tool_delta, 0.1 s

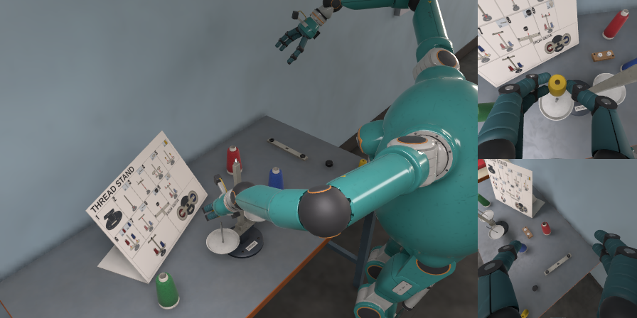R 136 654 1471, -70 70 -14, -19 0 98, 114, tips 0 -66 146, 12 65 147, -12 65 146. L -109 880 909, -38 72 58, 84 1 54, 22, tips 0 20 146, 12 -18 146, -12 -20 147. Base. Camera 1088, -3 61 79, 100 5 0

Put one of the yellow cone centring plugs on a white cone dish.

R500500500500500500501t500499500i500500500m500500500 L484501493499498499485t500492497i500505498m500507498
